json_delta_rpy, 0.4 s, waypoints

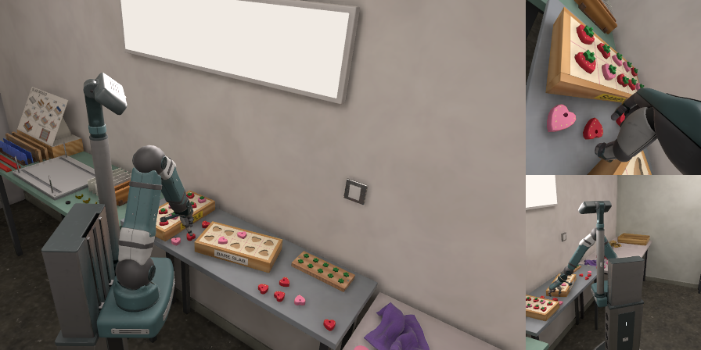R 166 484 56, 26 2 -97, -11 99 -1, 32, tips 15 15 124, 15 79 125, 7 44 74. Camera 366 -966 1081, 6 89 -46, 100 -4 6

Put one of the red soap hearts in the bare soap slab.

{"arm": {"position": {"x": -7.3, "y": 2.7, "z": -34.7}, "rotation": {"roll": 0.3, "pitch": 0.6, "yaw": 0.1}, "thumb": {"thumb_x": 0.1, "thumb_y": -0.1, "thumb_z": 0.0}, "index": {"index_x": 0.0, "index_y": 0.2, "index_z": 0.0}, "middle": {"middle_x": 0.0, "middle_y": 0.0, "middle_z": 0.1}}}
